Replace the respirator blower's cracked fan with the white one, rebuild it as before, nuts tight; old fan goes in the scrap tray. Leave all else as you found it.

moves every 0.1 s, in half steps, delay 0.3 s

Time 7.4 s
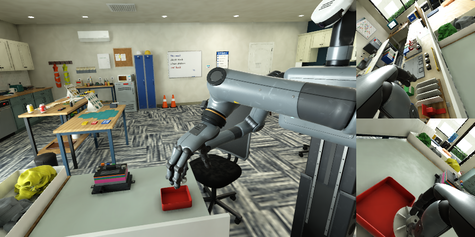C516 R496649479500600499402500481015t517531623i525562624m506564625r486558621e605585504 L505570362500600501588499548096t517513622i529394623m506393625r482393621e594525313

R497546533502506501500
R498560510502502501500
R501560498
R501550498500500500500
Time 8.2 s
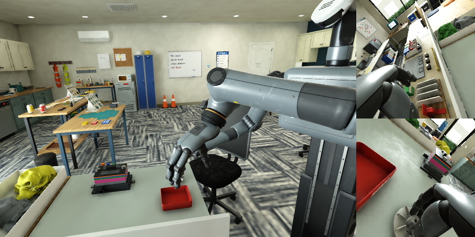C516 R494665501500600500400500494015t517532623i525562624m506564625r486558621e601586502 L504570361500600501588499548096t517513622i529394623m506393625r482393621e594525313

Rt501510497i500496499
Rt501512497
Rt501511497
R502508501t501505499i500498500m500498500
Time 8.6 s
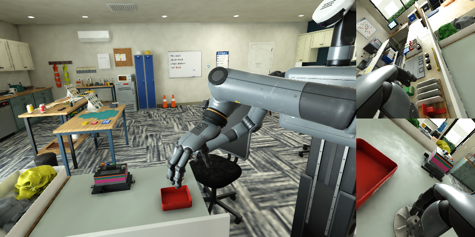C516 R494666501499600500400499493014t517531623i525561624m506564625r486558621e601586502 L505570361500600501588499548096t517513622i529394623m506393625r482393621e594525313

R502502501t500499500i500501500m500501500
R502500501r500501500
R502498501t500498500i500502500m500502500r500502500
R502488501t500498500i500503500m500502500r500503500
R502476501t500497500i500504500m500503500r500504500
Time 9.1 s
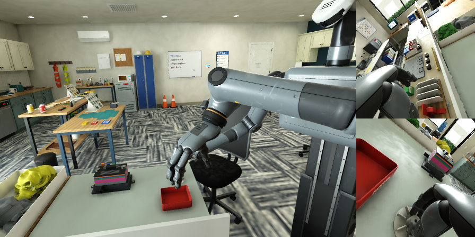C516 R494666501499600500400499494015t517531623i525561624m506564625r486558621e601586502 L505570361500600501588499548096t517513622i529394623m506393625r482393621e594525313

R500454500t500491500i501509500m500508499r499512500
R502434501t500486500i501514500m500513499r498517500
R502416496t500483500i502518501m500517500r498521500
R503406486500498500500t500481500i502519500m500518500r499516500
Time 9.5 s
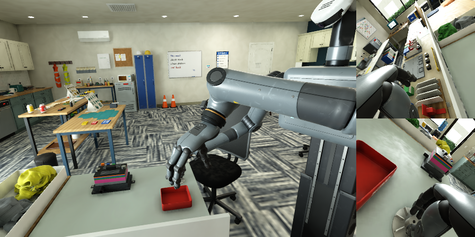C516 R494664501500600500400500494021t517528623i525564624m506567625r486560621e602585503 L504570362501600501588499548096t517513622i529394623m506393625r482393621e594525313

R509406463500494500500t500481500i502519500m500518500r498519500
R514412434500492500500t500481500i502518500m500518500r498518499
R515418415500490500500t500482498i502516499m500518500r498518500
R517422405500488500500i501510499m500512500
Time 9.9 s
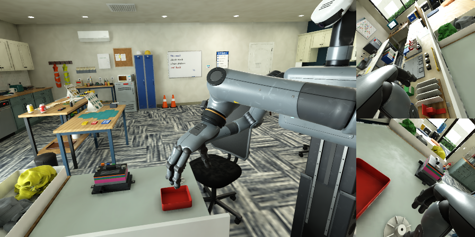C516 R494644498500600500400500492062t517508624i527586625m506587625r484584621e607580510 L504570362501600501588499548096t517513622i529394623m506393625r482393621e594525313

R516424403500488500500r499508500
R517426401498488499500e476498505
R519424402498486499500e468498504
R519424402501486498500
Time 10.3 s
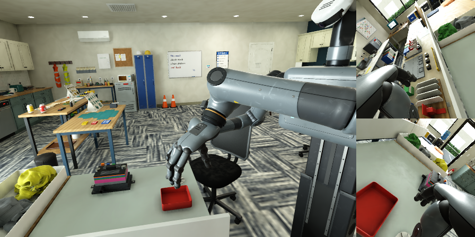C516 R497628482499600501401499485096t517489622i529605624m506606625r482603621e608579510 L505570362501600501588499548096t517513622i529394623m506393625r482393621e594525313

R518424404501488498500
R516424403498488499500
R517424401498486499500
R519426402500486500500
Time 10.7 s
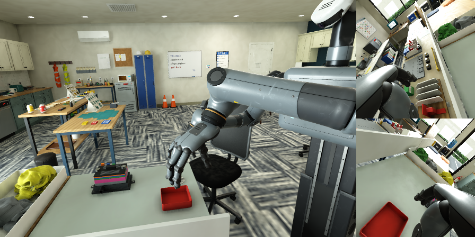C516 R501612459500600501403500476096t517487622i529604624m506607625r482607621e601579510 L505570362501600501588499548096t517513622i529394623m506393625r482393621e594525313

R517428405500488500500
R516432414498488499500
R513448432498490499500
R508466454498494499500
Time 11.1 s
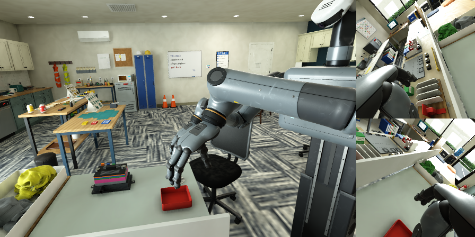C516 R505595438500600501406500466096t517487622i529604624m506607625r482607621e586581506 L505570362500600501588499548096t517513622i529394623m506393625r482393621e594525313

R505482476
hold
hold
hold
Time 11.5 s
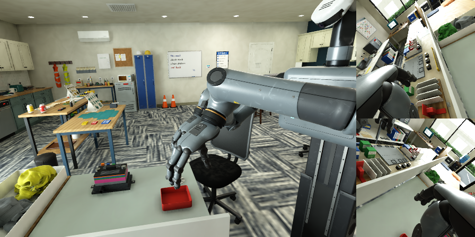C516 R508583422500600500408500460096t517487622i529604624m506607625r482607621e571580499 L504570361501600501588499548096t517513622i529394623m506393625r482393621e594525313

R500500500
B500500498
B500500494
B500500487
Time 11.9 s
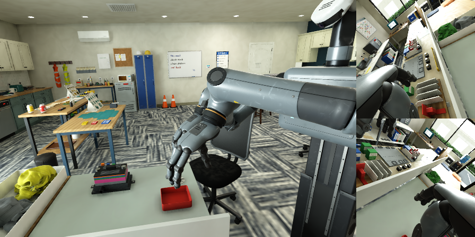C516 R508583421500600500408500460096t517487622i529604624m506607625r482607621e570580498 L505570362500600501588499548096t517513622i529394623m506393625r482393621e594525313

B500500479
L500498504 B500500472
R498500504 B500500467
B500500462
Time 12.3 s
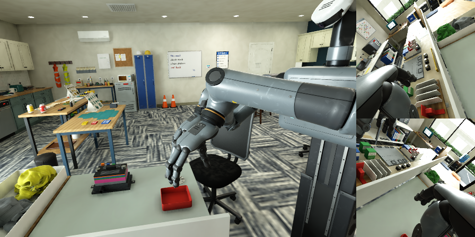C516 R508583423500600500408500462096t517487622i529604624m506607625r482607621e571580499 L504570363500600501588499547096t517513622i529394623m506393625r482393621e592525314

L499500502 B500500456
R502500501 B500500450
B500500445
B500500441
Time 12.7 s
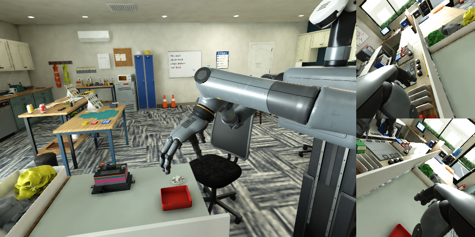C516 R509583437500600500404500471096t517487622i529604624m506607625r482607621e580580506 L499570378501600501593499538096t517513622i529394623m506393625r482393621e582525320

B500500437
B500500432
R502498501 L502500501 B500500428
B500500425
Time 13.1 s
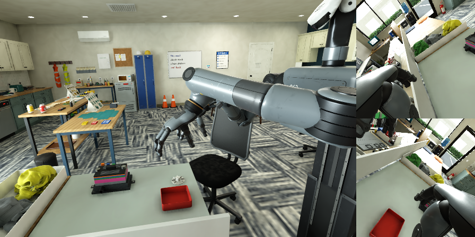C516 R515583462500600500401500489096t517487622i529604624m506607625r482607621e600580517 L494570406501600501598499520096t517513622i529394623m506393625r482393621e562525335

B500500422
R501500503 B500500420
B500500418
B500500416
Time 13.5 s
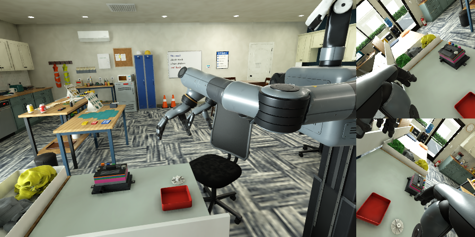C516 R526583486500600500400500508096t517487622i529604624m506607625r482607621e617580523 L494570435501600500600499500096t517513622i529394623m506393625r482393621e550525350

L502498501 B500500415
B500500415
B500500416
B500500416
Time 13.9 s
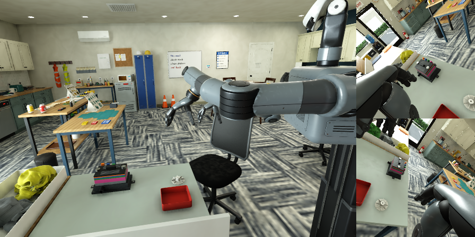C516 R546583513500600500405500533096t517487622i529604624m506607625r482607621e644580526 L503570471501600500597499476096t517513622i529394623m506393625r482393621e536525375

B500500417
B500500419
B500500421
B500500424
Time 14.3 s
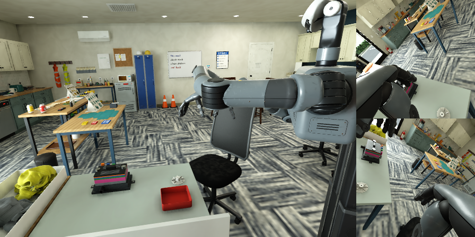C516 R577583537500600500419500558096t517487622i529604624m506607625r482607621e678580521 L524570509501600500586499449096t517513622i529394623m506393625r482393621e527525412

B500500427
L499500497 B500500431
R499500497 B500500435
B500500440
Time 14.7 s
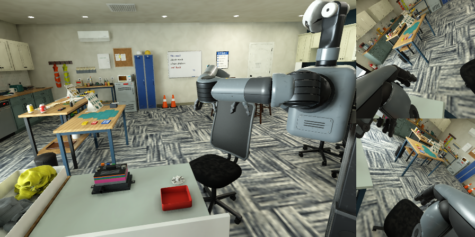C516 R603583548500600500433500574096t517487622i529604624m506607625r482607621e696580513 L546570532501600500574499432096t517513622i529394623m506393625r482393621e528525432

B500500444
B500500449
L498500499 B500500455
R498498499 B500500461
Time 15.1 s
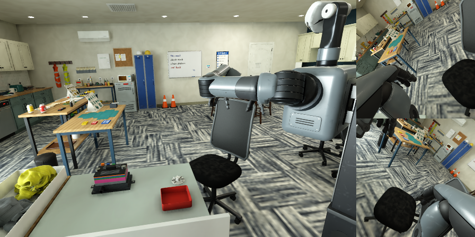C516 R630583553500600500449500586096t517487622i529604624m506607625r482607621e713580500 L570570549501600500558499419096t517513622i529394623m506393625r482393621e533525455

B500500467
B500500473
R498500499 B500500479
L496498498 B500500485
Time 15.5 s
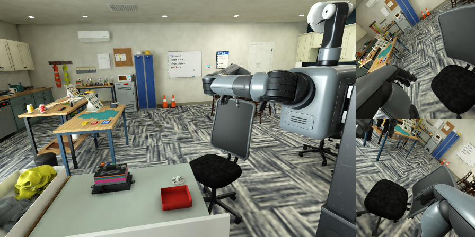C516 R649583554500600500462500592096t517487622i529604624m506607625r482607621e724580490 L590570558501600499546499411096t517513622i529394623m506393625r482393621e539525470

R498500499 B500500492
hold
hold
B500500500
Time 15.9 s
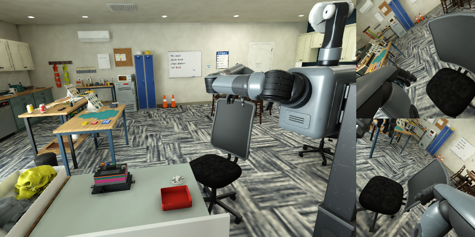C516 R659583553500600500469500595096t517487622i529604624m506607625r482607621e729580484 L599570562501600499540499408096t517513622i529394623m506393625r482393621e543525478

B500500496
B502500489
B503500478
B504500468
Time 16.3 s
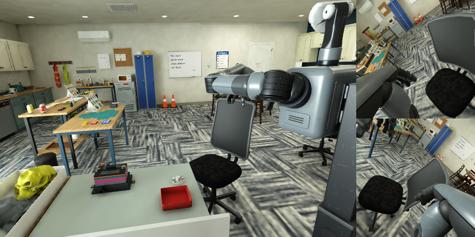C516 R659583553500600500469500595096t517487622i529604624m506607625r482607621e729580484 L599570562501600499540499408096t517513622i529394623m506393625r482393621e543525478

R504502502 L504500502 B505500459
R504500500 B507500452
L504500502 B508500445
L502500501 B508500439
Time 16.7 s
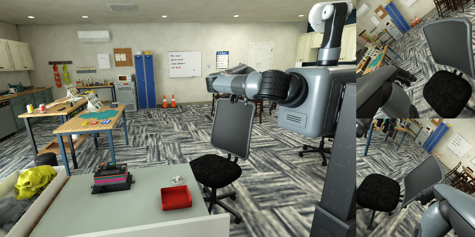C516 R666583553500600500474500597096t517487622i529604624m506607625r482607621e732580480 L607570565501600499534499406096t517513622i529394623m506393625r482393621e546525484

R502500501 L502500501 B509499433
R503500499 B510499428
B510499424
B510499421
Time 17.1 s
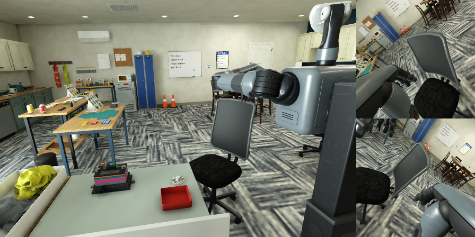C516 R690583550500600500493500600096t517487622i529604624m506607625r482607621e742580463 L634570573501600499516499401096t517513622i529394623m506393625r482393621e562525508

B511499419
B511499419
B511499420
B511499422
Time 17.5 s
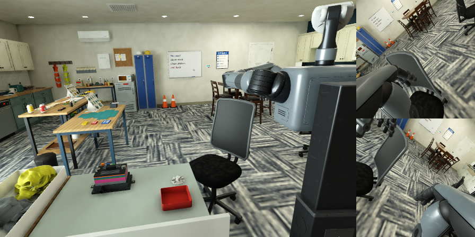C516 R718583539500600500516500599096t517487622i529604624m506607625r482607621e749580442 L670570575500600499493499400096t517513622i529394623m506393625r482393621e584525529

B510499425
B509499430
B509499435
B508499441
